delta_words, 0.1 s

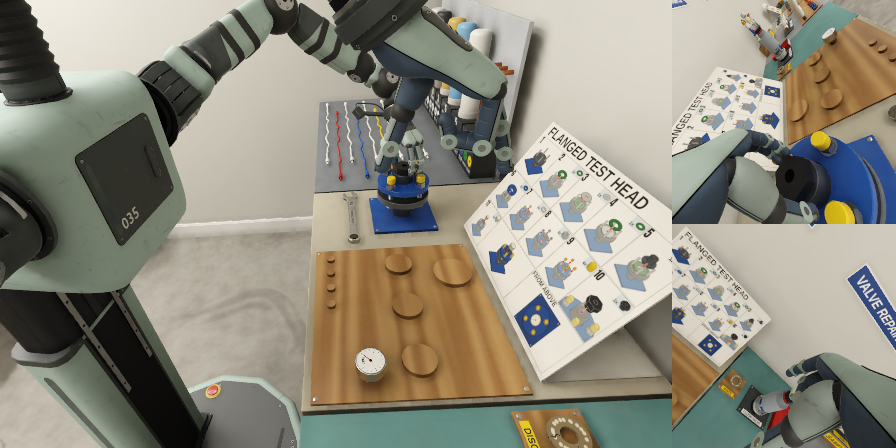R 80 146 278, -1 100 0, 99 1 -12, 61, tips 13 -11 103, 13 89 104, 5 37 62, -9 34 56. L 141 434 817, 0 100 -1, -50 0 87, 56, tips 12 -5 104, 20 -73 105, 5 -74 106, -8 -34 55. Base. Camera 573, -4 59 81, 100 6 0

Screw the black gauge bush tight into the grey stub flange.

R left 1 close 1t500500500i500499501m500500500r500500500 L left 2 ccw 26 close 1t500500500i500500500m500500500r500500500 B500500500
